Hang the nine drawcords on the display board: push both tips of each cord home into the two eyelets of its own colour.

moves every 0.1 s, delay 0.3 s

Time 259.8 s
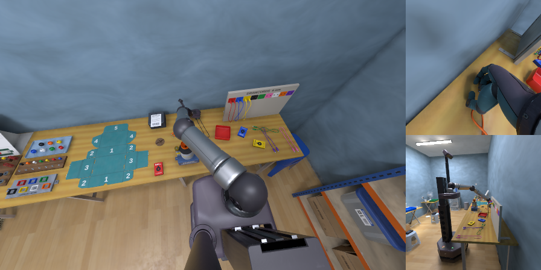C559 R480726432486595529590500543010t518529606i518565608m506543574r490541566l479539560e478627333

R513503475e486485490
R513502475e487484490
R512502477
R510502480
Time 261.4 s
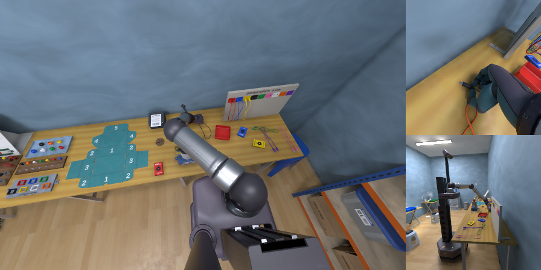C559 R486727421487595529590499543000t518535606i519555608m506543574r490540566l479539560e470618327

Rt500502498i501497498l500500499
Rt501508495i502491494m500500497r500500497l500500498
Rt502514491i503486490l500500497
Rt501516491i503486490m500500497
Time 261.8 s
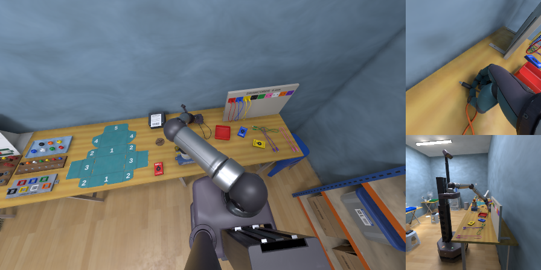C559 R486727421487595529590499543000t518536607i519552609m506543574r490540566l479539560e470618327

Rm500500497r500500497l501500497
Rm500500497
Ri503486491m500500497r500500497l501501498
Rt502515491m500500497r500500497l500500498
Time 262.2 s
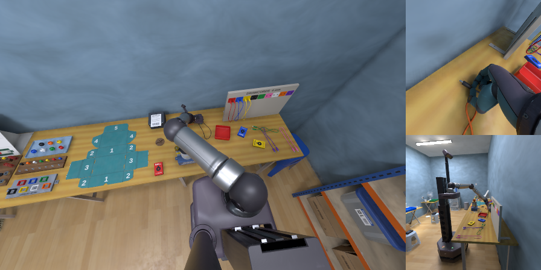C559 R486727421487595529590499543000t518537606i519551607m506544571r490540563l479539557e470618327

Rm500500497l500500498
Rt502516491i503486490m500500497r500500497l500500498
Rm500500497l500501498
Rm500500497r499501498
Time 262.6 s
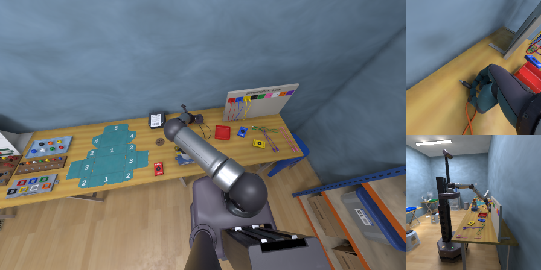C559 R486727420487595529590499543000t518537606i519551607m506544567r491540559l479539554e470619327

Rl500501499
Rm500501498l500501499
Rr500501499
Rl500501499
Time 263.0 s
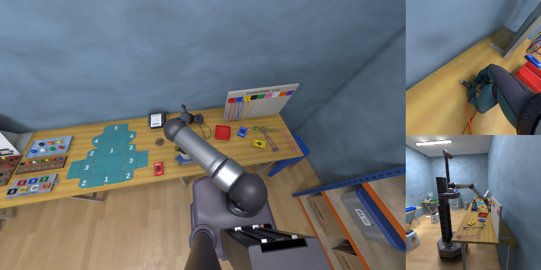C559 R486727420487595529590500543000t518538606i519551607m506544564r490541557l479540552e470618327

Rr500502499
R500502498t502519488i504482487
R500497499t504527479i506476478m500500501
R501489499t505529477i507475476
R501478500i507475475m501500500
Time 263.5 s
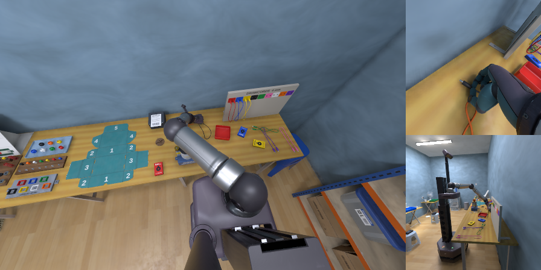C559 R486727420486595529590500543000t518538606i519551607m506545563r490543556l478542551e470618327

R502465500t504527479i506476478m500500499
R502450502497501500500t504524482i506478481m500501498r500501499l500501499
R503439502493502500500t503520486i505481485m500501497r500501498l500501498
R503430504488502500500t503516490i504484489
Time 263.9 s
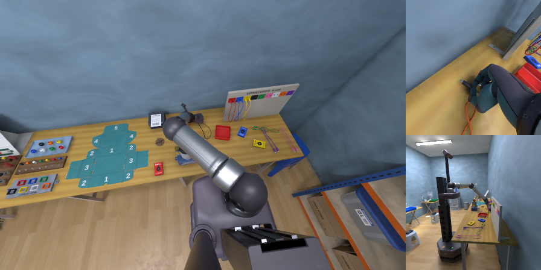C559 R486722420486595529590500543000t518539606i519551607m507545563r490543556l478542551e470614326

R503425504484502499500t502515491i503485490m500500499
R503424504483501499500t502517489i504484488m500499501r500500501l500500501
R503423504483501499500t503520486i505481485m500499502l500499501
R503423504486501500500t503523483i505479482
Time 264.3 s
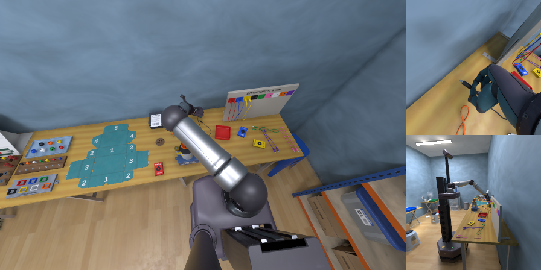C559 R487702421487597520591504541000t518538607i519551608m507546560r490544554l478543549e475596328

R503423504489501501500t504525481i506477480
R503424504493501503500t505528478i507475477l501500501
R503424503494502503500t505530475i507474474
R503424503495502504500
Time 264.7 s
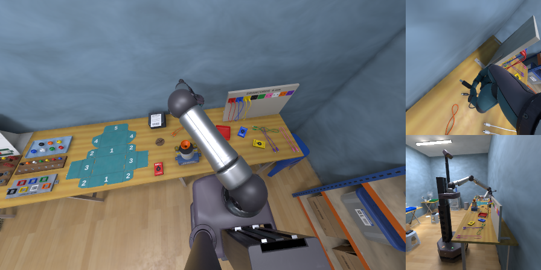C559 R487678422487599504592510539000t518539606i519550608m507545562r490544555l478542550e483582330

R503424503495502504500t505526479i507476477
R503425504495502504500t504522483i506478481m500501498r499501498l500501498
R504425503495502504500t503519487i504481486
R506425501495502504500t503519486i505481485m500500499r500500499l500500499
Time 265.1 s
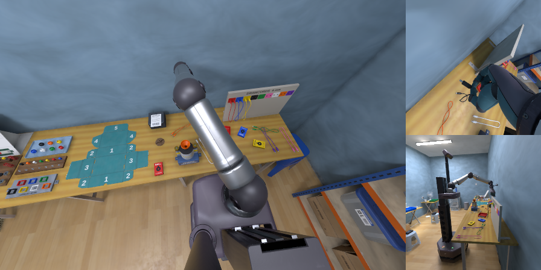C559 R488652423483599498592517536000t517540607i519551608m507545562r490544556l478542551e490572329

R509425497495501504500t504522483i506479482m500500501l500499501
R515428489495501504500t504525480i506477478r500500501
R522432481495501504500t505528477i507475475m500500502r500500501
R531442469496502504500t504524482i506477480m500500501
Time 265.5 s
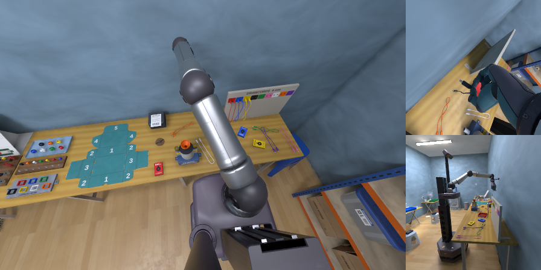C559 R489631424480598494592521533000t518539607i519551608m507545561r490544554l478542549e496567329

R538453459496502504500t503520486i505480484m500500499r500501499l500501499
R543467450497502505500t503516489i504484488
R547479445497502505500i504483487r500500499l501500500
R548490443497502505500t503520486i505481485m500500501r500499500
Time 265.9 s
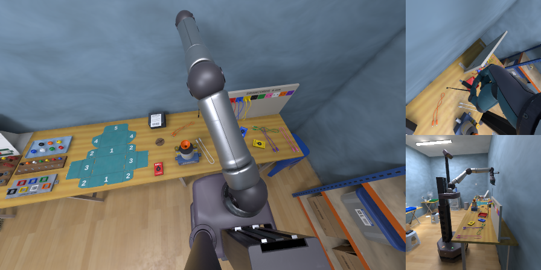C559 R496612416475596490591527530000t517539607i519551608m507546562r490544555l477542550e502556323

R549496442497502505500t503523483i505479481
R549499441497502504500t504526480i506477478r500500501
R550499441497502504500t505528477i507475475l500500501
R550499441498502504500t505530475i507473473
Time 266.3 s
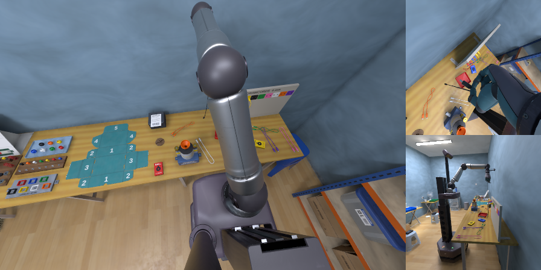C559 R510606399469594487590533527000t518539607i519550608m507546562r490543555l478542550e510541307

R550499441498502505500
R549500441498502505500
R549500441497502505500
R549501441497502505500
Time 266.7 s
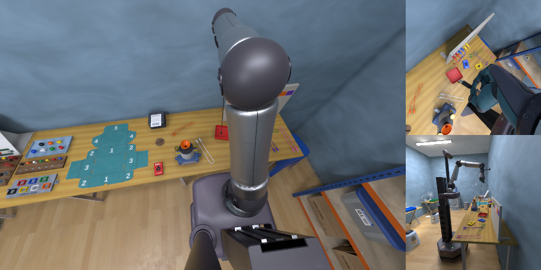C559 R526606381465592486589538525000t517540607i519551608m507546562r490544556l478542551e519532291

R550503441497502505500t506528474
R551508443499502505500
R551515446500503505500
R549528454503504506500
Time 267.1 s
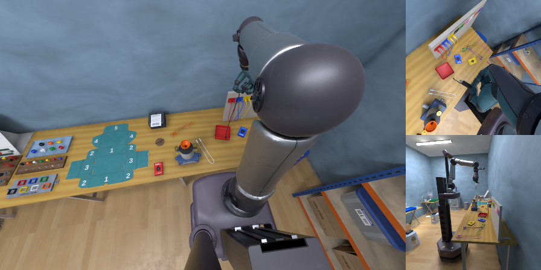C559 R541606363459590485587544522000t517540607i519551608m507546562r490544556l478542551e528527276

R545541466505506506500
R537555483508508507500
R529563499509509507500t505526478i507474476
R524567512510509507500t506528474i508472472
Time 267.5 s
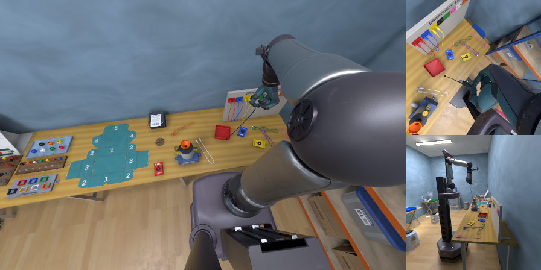C559 R556614348452587488585549519000t517541607i519551608m507546562r490544556l478542551e533527266

R523566522510509506500
R526563528509509506500
R530560534507508505500
R534555538505506504500
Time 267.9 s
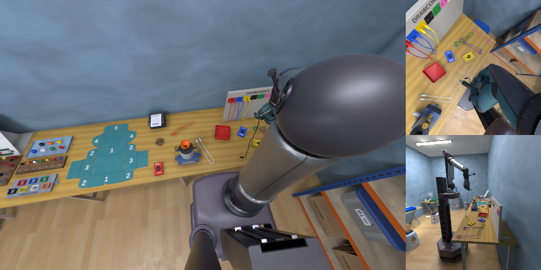C559 R565636351444583503582555516000t517541607i519551608m507546562r490544556l478542551e530528279

R537551542503504503500
R538548545i508472473
R538545547t506528475
R536542550
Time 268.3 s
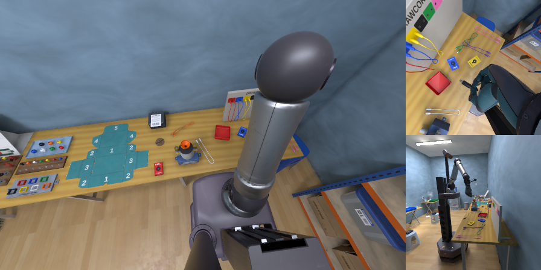C559 R573651361441580510581558514000t517541606i519552608m507546562r490544556l478542551e534535304

R532537550
R521526548
R509515541
R501506530
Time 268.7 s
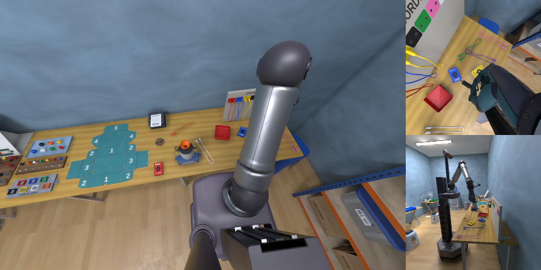C559 R585665376440580511580558513000t517541606i519552608m507546562r490544556l478542551e543548323

R498501518t505525479i507474477
Rt504522483i506477481m500500498r499501498l500501499
R499499503t503518487i505480485l500501498
Rt503514490i504484489m500500499l500500499
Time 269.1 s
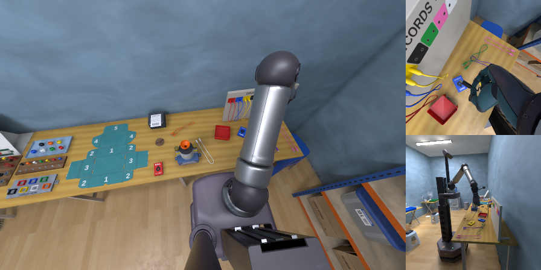C559 R588669387440579511580558514000t517541607i519552608m507546562r490544556l478542551e546556329

Rm500500501r500499500
Rl501499501
Ri504484488
Rm500500501r500500501
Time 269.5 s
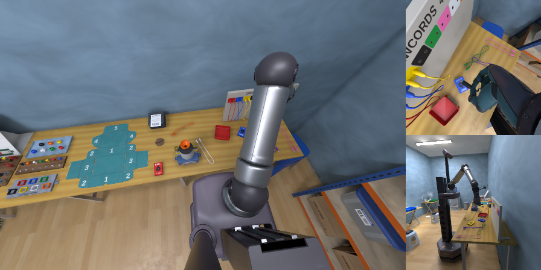C559 R587669388440580511580558514000t518539607i519551608m507546561r489544554l477542549e545556330

hold
R499500499
hold
Rt502516490
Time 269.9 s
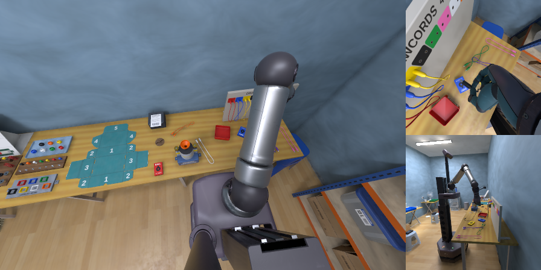C559 R587669388440580511580558514000t518539607i519551608m507546562r490543555l478542550e545556330

hold
hold
hold
hold
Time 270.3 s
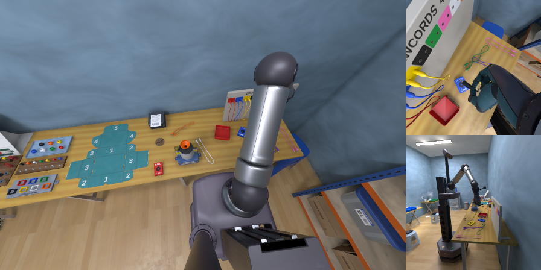C559 R587669389440580511580558514000t518539607i519551608m507546562r490543556l478542550e545556330

hold
hold
hold
hold
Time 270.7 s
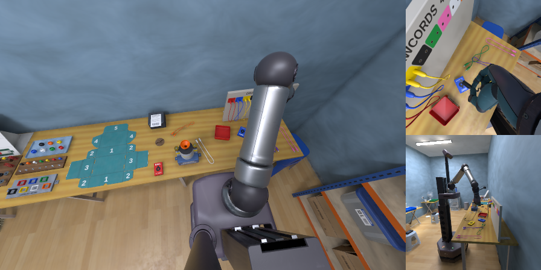C559 R587669388440580511580558514000t518539607i519551608m507546562r490543556l478542550e545556330

hold
hold
hold
hold
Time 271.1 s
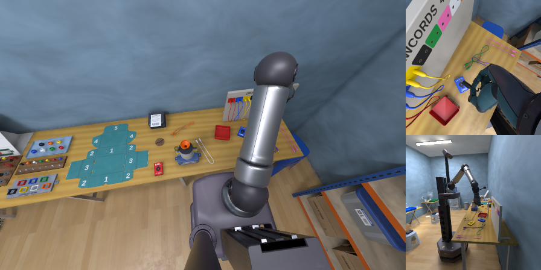C559 R587669388440580511580558514000t518539607i519551608m507546562r490543556l478542550e545556330

hold
hold
hold
hold
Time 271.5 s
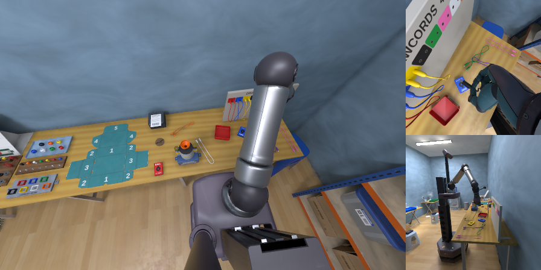C559 R587669388440580511580558514000t518539607i519551608m507546562r490543556l478542550e545556330

hold
hold
hold
hold
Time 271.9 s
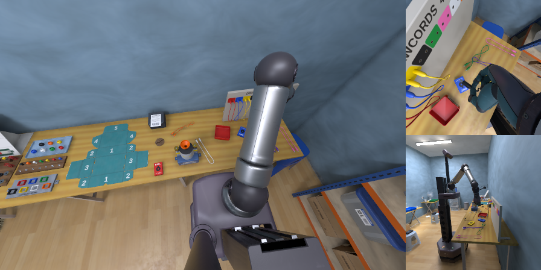C559 R587669388440580511580558514000t518539607i519551608m507546562r490543556l478542550e545556330

hold
hold
hold
R499500511503497500500
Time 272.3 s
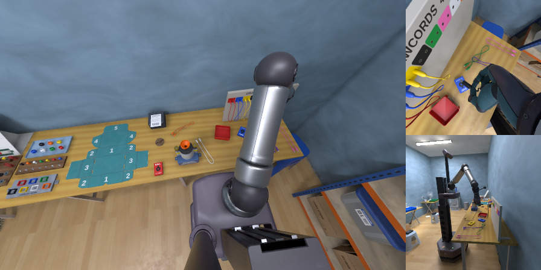C559 R587669388440580511580558514000t518539607i519551608m507546562r490543556l478542550e545556330

R497500525507494501500
R496501540511491502500
R495501549513490503500
R494501548511492502500
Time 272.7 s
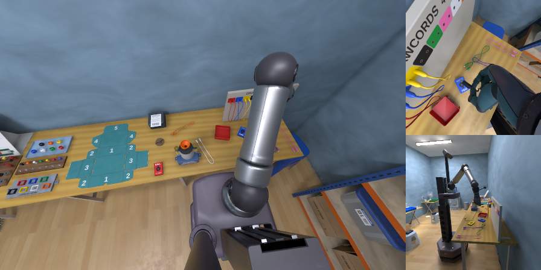C559 R587669391440579512580558517000t518539607i519551608m507546562r490543556l478542550e546557331

R494500543t502517489i504483487
R494500532t503520486i505480484
R495500523t502517489i504483487
R497499514t502516490i504484488
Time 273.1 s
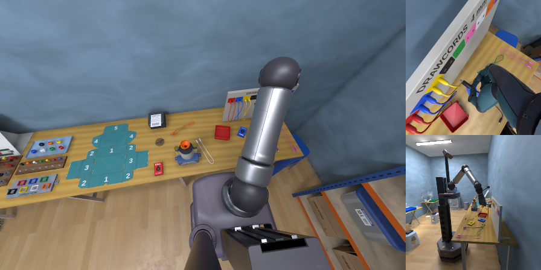C559 R585670406437576515576557531000t518539607i519551608m507546562r490543556l478542550e551562333

R498499510
R499499507
R498499507
R498499507500501500500
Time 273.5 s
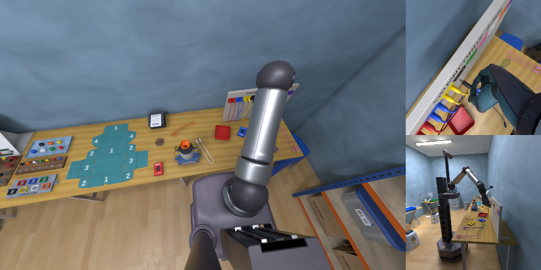C559 R584670413437576515576557531000t518539607i519551608m507546562r490543556l478542550e551565336

R498499508499502500500
R498499509499503500500
R497499511498503500500t503519487i505481485
R496498511498503499500t503522485i505479483
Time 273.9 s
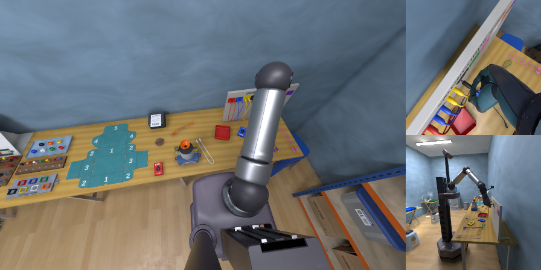C559 R584670415437576516576557531000t517539607i519551608m507546562r490543556l478542550e550567337

R496497512497503499500t504524482i506477480
R495498509t505527479i507475477
R495498509t505529476i507474474
R497499505501499500500t506530475i508473473
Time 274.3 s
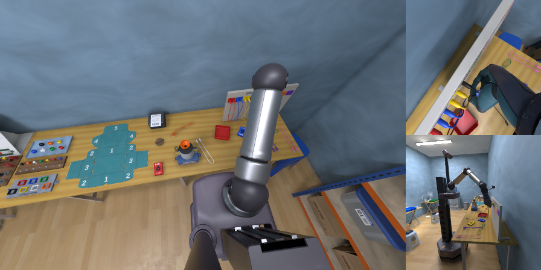C559 R583670417438577515577557527000t517539607i519551608m507546562r490543556l478542550e548569340

R499499502503498500500
Rt506529475
R499499502
hold
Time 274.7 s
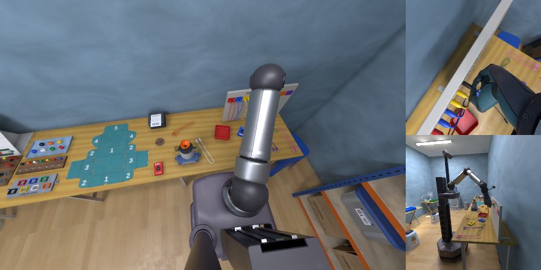C559 R583670418438577516578557526000t517540607i519551608m507546562r490543556l478542550e548569340

hold
hold
hold
R498499502500499500500t505526478i506475476m500499501r500500501l500500501
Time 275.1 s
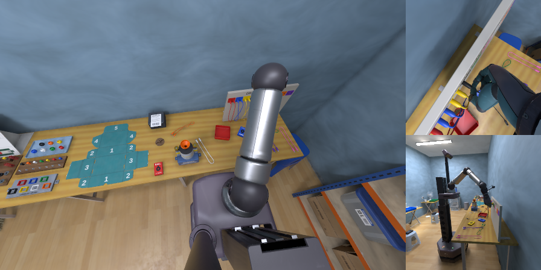C559 R583670417438577516577557528000t517540607i519551608m507546562r490543556l478542550e549568339

R499499501t503513491i503488489m500499504r500498504l501499503
R499499500t501497499i500506498m499499506r500498507l501498507
R499499499t500490500i498514500m499499507r500498508l501498505
R503495498t500488501i498515500
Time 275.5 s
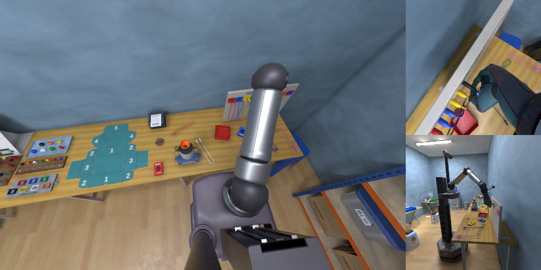C559 R583670417438577516577557528000t517540607i519551608m507545563r490543557l478542551e549568339

R506492495t500488501r500499503l500500502
R510488490t500496500i499503500m500500502r500500502
R513486485500501501500m500500504
R515486473499504500500t500502500i500498500r500500501l500500502
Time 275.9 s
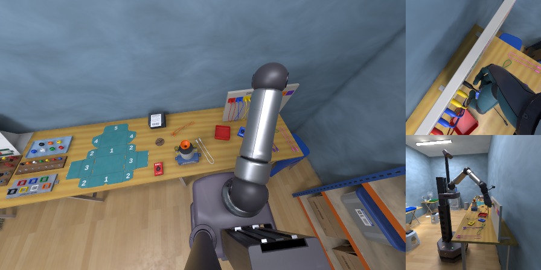C559 R584669416438577516577557528013t518527607i517566607m506544570r490540565l478540557e549567338

R516487461498507500500
R515488451498510499500t500501500
R514490448498511499500l501499501
R512492455498509500500e494479483
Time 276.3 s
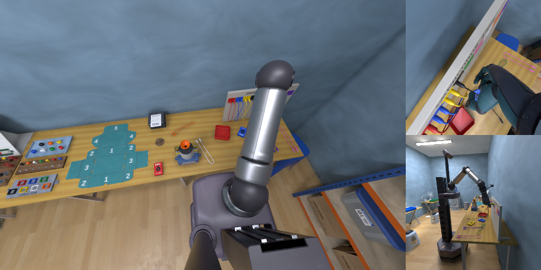C559 R588665410438577517578557525011t518528607i517565608m506543574r490540566l478540559e550562334

R510494465498507500500
R506496477
R504497486499503500500
R501498492
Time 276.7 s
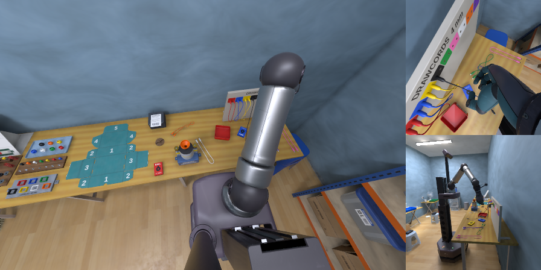C559 R592662396441577522580557516010t518529606i517565608m506543574r490540566l479539560e549555328

hold
hold
hold
hold
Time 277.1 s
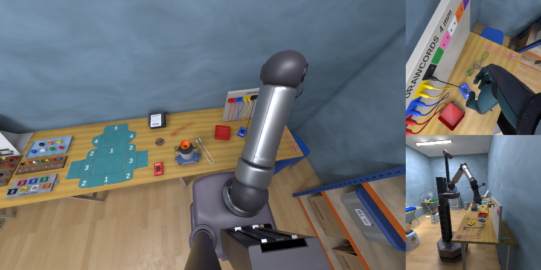C559 R593662392441577523581557513010t518529606i517565608m506543574r490540566l479539560e548553327

hold
hold
hold
hold
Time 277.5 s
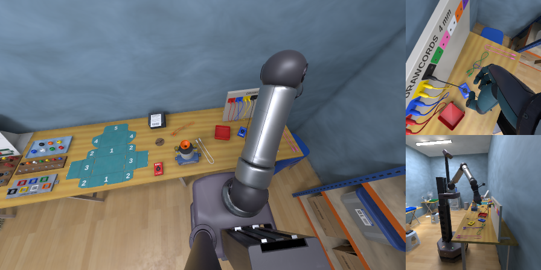C559 R593662392441578523581557513010t518529606i517565608m506543574r490540566l479539560e548553327

hold
hold
hold
hold
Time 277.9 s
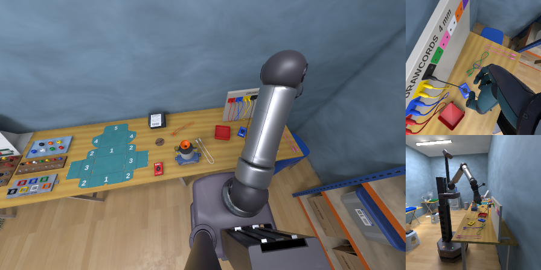C559 R593662392441578523581557513010t518529606i517565608m506543574r490540566l479539560e548553327

hold
hold
hold
hold
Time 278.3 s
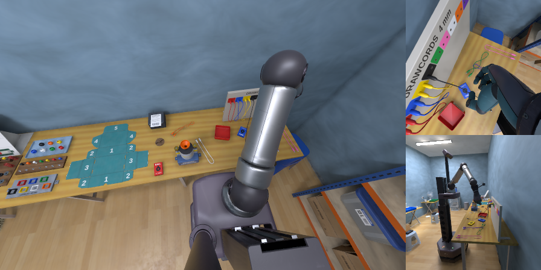C559 R593662392441578523581557513010t518529606i517565608m506543574r490540566l479539560e548553327

hold
hold
hold
hold
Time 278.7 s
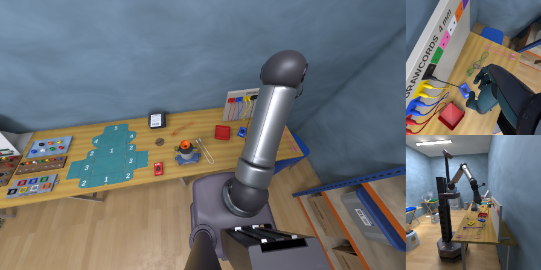C559 R593662392441578523581557513010t518529606i517565608m506543574r490540566l479539560e548553327

hold
hold
hold
hold
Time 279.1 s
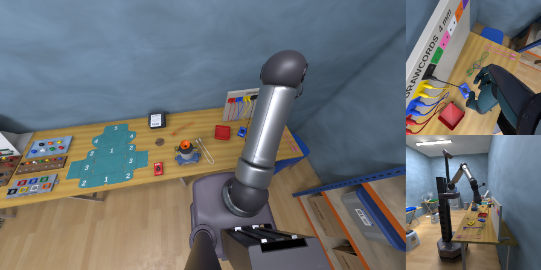C559 R593662392441578523581557513010t518529606i517565608m506543574r490540566l479539560e548553327

hold
hold
hold
hold
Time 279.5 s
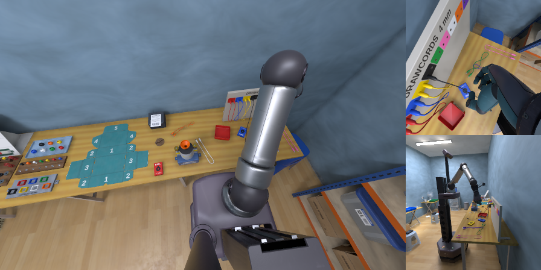C559 R593662392441578523581557513010t518529606i517565608m506543574r490540566l479539560e548553327

hold
hold
hold
hold
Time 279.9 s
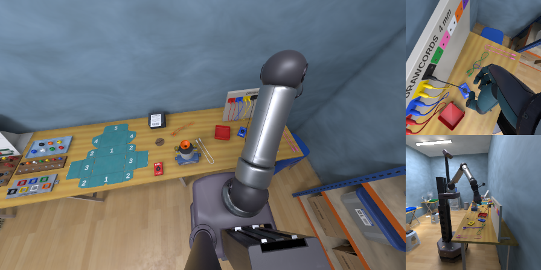C559 R593662392441578523581557513010t518529606i517565608m506543574r490540566l479539560e548553327

hold
hold
hold
hold
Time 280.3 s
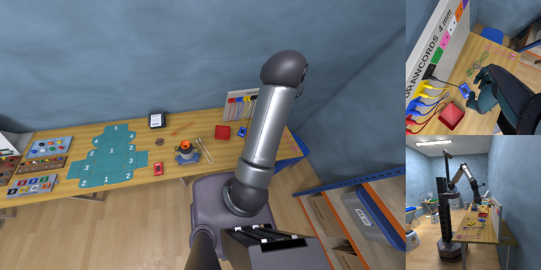C559 R593662392441578523581557513010t518529606i517565608m506543574r490540566l479539560e548553327

hold
hold
hold
hold
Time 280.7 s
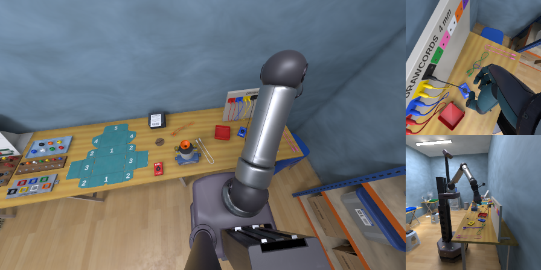C559 R593662392441578523581557513010t518529606i517565608m506543574r490540566l479539560e548553327

hold
hold
hold
hold
